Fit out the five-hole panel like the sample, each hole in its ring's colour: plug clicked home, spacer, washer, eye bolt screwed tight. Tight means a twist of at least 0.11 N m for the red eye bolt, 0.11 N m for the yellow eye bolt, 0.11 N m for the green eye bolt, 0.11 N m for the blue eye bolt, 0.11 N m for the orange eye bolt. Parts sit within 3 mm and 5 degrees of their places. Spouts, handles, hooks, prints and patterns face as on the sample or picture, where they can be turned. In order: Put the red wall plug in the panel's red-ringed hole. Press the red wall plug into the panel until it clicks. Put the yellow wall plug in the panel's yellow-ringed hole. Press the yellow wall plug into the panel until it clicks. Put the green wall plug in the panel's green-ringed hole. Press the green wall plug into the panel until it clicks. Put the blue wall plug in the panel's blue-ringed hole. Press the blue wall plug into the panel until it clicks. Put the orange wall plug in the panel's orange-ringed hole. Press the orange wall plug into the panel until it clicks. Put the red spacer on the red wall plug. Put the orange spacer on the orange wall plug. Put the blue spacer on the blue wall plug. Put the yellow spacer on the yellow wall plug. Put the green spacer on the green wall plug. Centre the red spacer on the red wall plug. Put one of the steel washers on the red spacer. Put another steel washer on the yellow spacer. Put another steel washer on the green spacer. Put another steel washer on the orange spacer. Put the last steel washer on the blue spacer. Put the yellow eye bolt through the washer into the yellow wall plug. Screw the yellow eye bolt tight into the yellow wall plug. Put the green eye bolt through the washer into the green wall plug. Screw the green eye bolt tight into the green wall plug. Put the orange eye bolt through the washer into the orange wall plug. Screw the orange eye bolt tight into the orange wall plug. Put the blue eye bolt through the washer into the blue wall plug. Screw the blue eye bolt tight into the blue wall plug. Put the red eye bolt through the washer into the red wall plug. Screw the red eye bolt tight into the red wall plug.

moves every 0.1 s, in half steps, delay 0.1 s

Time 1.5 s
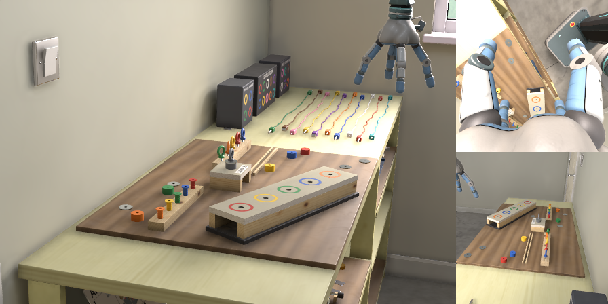C517 R610590728500600500494500400160t500407658i593500658m500593658r407500658e657534676

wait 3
Re507498506
Re515498509
Re519496507
hold
Re512494501
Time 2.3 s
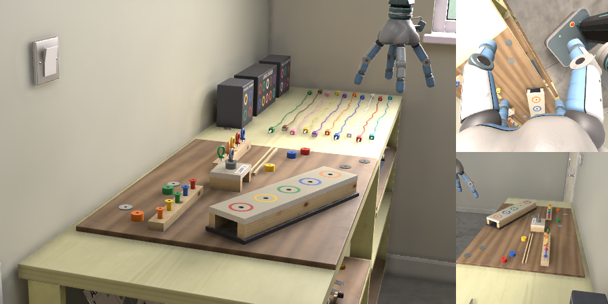C517 R610590728500600500494500400160t500407658i593500658m500593658r407500658e660533678

hold
hold
Re502494499
hold
Re502490499
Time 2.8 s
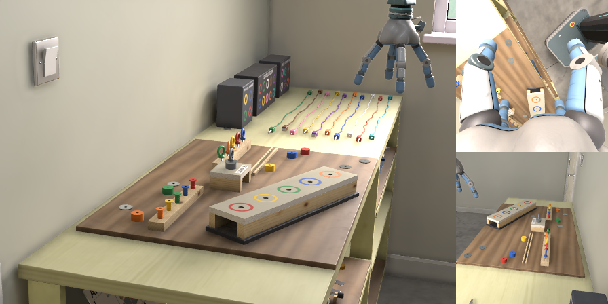C517 R609590728500600500494500400160t500407658i593500658m500593658r407500658e661532678

hold
Re500490500
hold
Re500490500
hold
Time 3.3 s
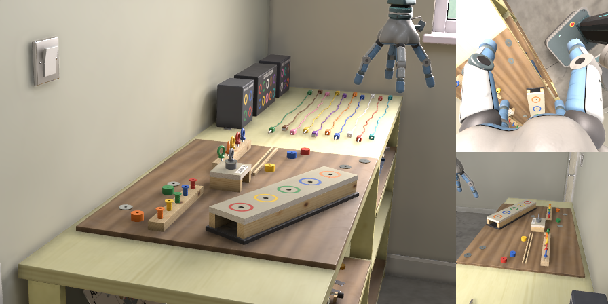C517 R610590728500600500494500400160t500407658i593500658m500593658r407500658e661530678

hold
Re502492499
hold
hold
Re500494500
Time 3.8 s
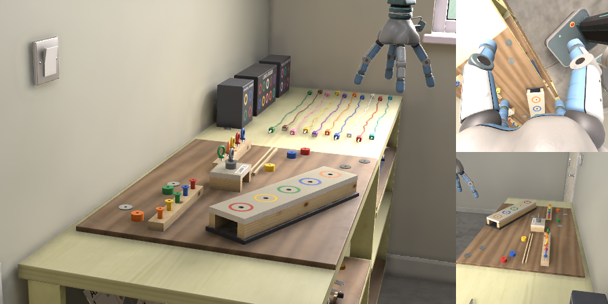C517 R610590728500600500494500400160t500407658i593500658m500593658r407500658e661528678

hold
hold
Re500494500
hold
hold
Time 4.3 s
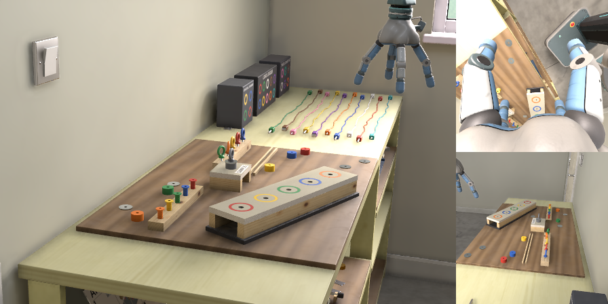C517 R610590728500600500494500400160t500407658i593500658m500593658r407500658e661526678

hold
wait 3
B500500501
B501500510
B503500526
R497500499 B504500544
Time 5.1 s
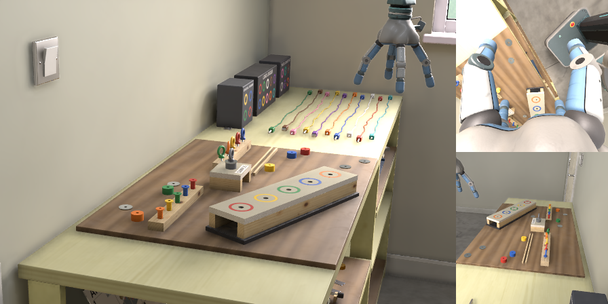C517 R606590725500600500498500400160t500407658i593500658m500593658r407500658e659526677

R497500497 B505500556
B506500563
B506500565
R499500498 B506500564
B506500558
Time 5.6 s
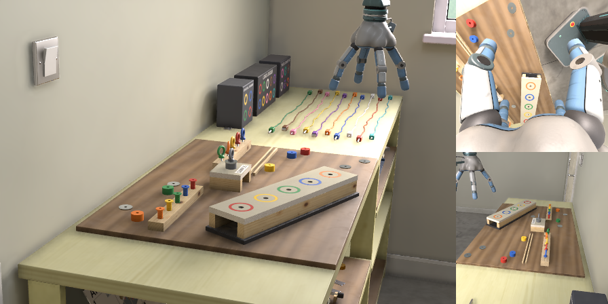C517 R586590706500600500519500402160t500407658i593500658m500593658r407500658e647526669

B505500547
B503500532
R502500504 B501500514
B502500498
B506500483
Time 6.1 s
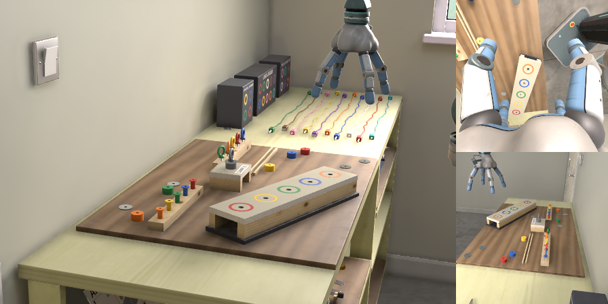C517 R576590692500600500531500405160t500407658i593500658m500593658r407500658e642526665

B512500470
R501500502 B517499459
B521499449
B524499441
B527498434
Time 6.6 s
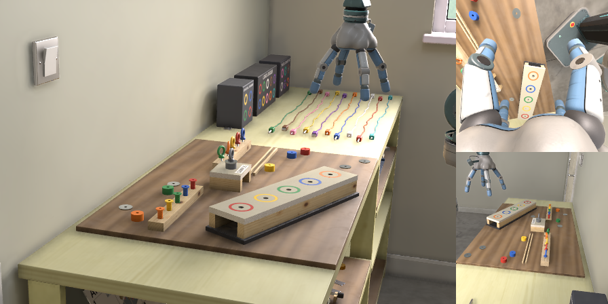C517 R577590705500600500517500401160t500407658i593500658m500593658r407500658e639526669

B530498429
R501500502 B530498428
B530498429
B529498431
B527498437
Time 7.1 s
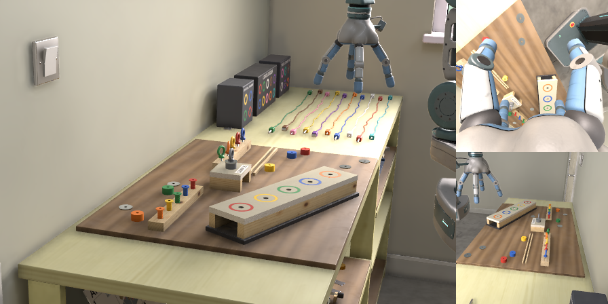C517 R585590729500600500489500401160t500407658i593500658m500593658r407500658e633526676

B523499444
B519499453
R499500498 B515499463
B510499475
B505500489
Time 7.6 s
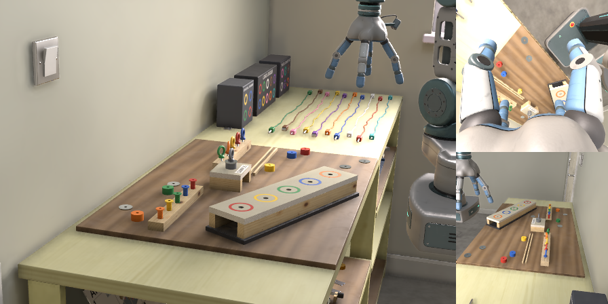C517 R593590743500600500471500404160t500407658i593500658m500593658r407500658e631526682

R499498498
hold
hold
hold
B500500501
B502500503
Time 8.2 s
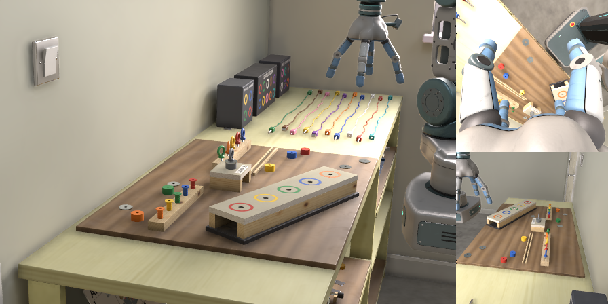C517 R593590743500600500470500405160t500407658i593500658m500593658r407500658e631526682

B504500505
hold
hold
hold
hold
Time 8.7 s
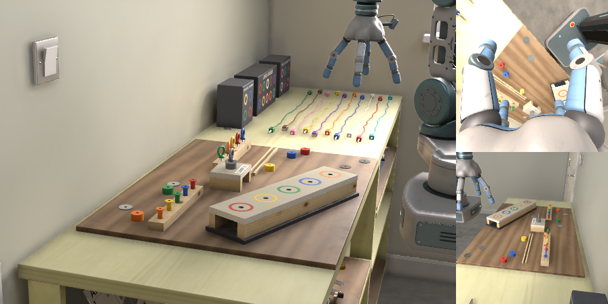C517 R591590743500600500471500404160t500407658i593500658m500593658r407500658e630526682

hold
R490504492500502500500t500512500i488500500m500488500r512500500
R475508483500504500500
R451516470500506500500t500511500i489500500m500489500r511500500
R435522460500510500500t500510499i490500499m500490499r510500499
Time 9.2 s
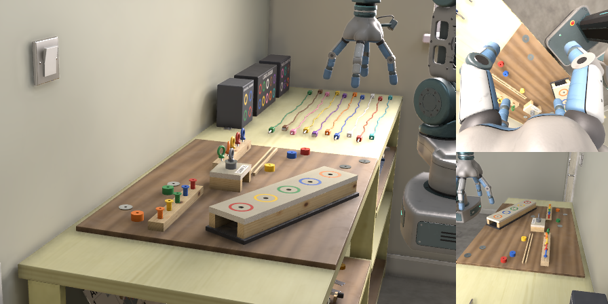C517 R587591741500600500469500405147t500417658i583500658m500583658r417500658e628526681

R425526451500512500500t500511500i490500500m500490500r510500500
R418528447500514500500t500511500i489500500m500489500r511500500
R418528446500514500500t500512500i489500500m500489500r511500500
R418528446500512500500t500511500i489500500m500489500r511500500
R418528446501512502500t500511500i489500500m500489500r511500500
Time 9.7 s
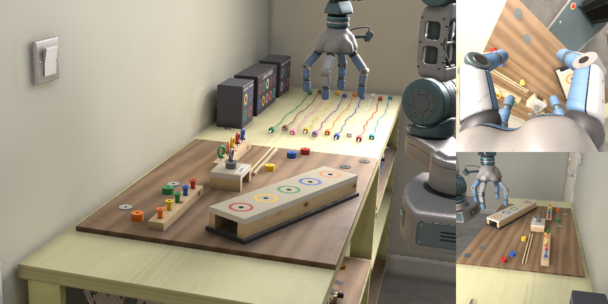C517 R566599727501600500458500409117t500433658i569500658m500569658r431500658e619526680

R418530446498512501500t500512500i489500500m500489500r511500500
R418530446498512501500t500512500i489500500m500489500r511500500
R417528448501512502500t500512500i489500500m500489500r511500500
R418528447501514502500t500512500i488500500m500488500r512500500
R418528447498514501500t500512500i488500500m500488500r512500500
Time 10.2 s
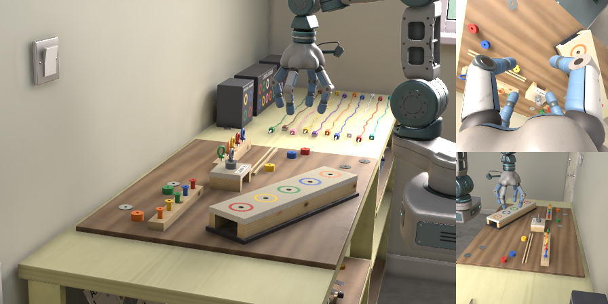C517 R544607713500600500447501415083t500451658i554500658m500553658r447500658e604527679

R418528447498512501500t500513500i487500500m500487500r513500500
R418528447501512502500t500513500i487500500m500487500r513500500
R418528447501514502500t500513500i487500500m500487500r513500500
R418528447501514502500t500506500i487500500m500487500r513500500
R418528447501512502500t500506499i488500499m500488499r512500499
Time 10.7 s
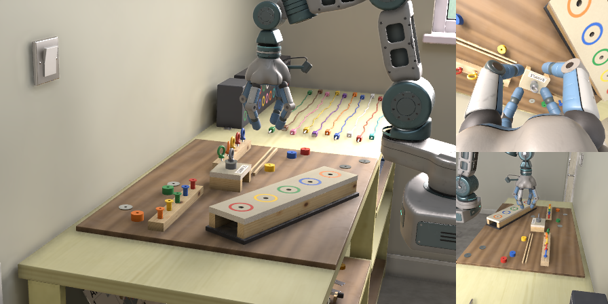C517 R521614699500600500437500423046t500470658i535500658m500535658r465500658e585530677

R418528446500512500500t500506498i492500497m500492497r508500497
R418530446498514501500t500518492i478500489m500478489r522500489
R418532447499514503500t500505497i490500496m500490496r510500496
R422536450501512502500t500513493i477500488m500477488r523500488
R424540449501512502500t500495503i505500503m500505503r495500503
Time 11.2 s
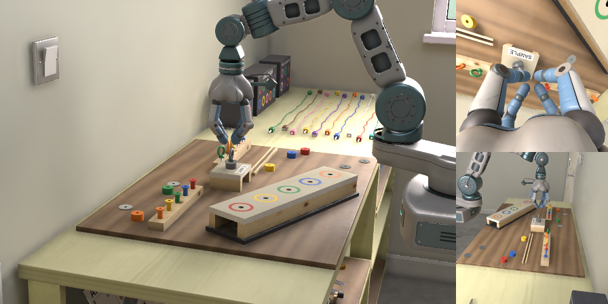C517 R499623685500600500427500431013t500483653i515500652m500515652r485500652e564536671

R428544454501512502500t500506498i492500496m500492496r508500496
R438544460501510502500t500489506i514500508m500514508r486500508
R453536471501506502500m500511506
R471524480499504503500
R487510491
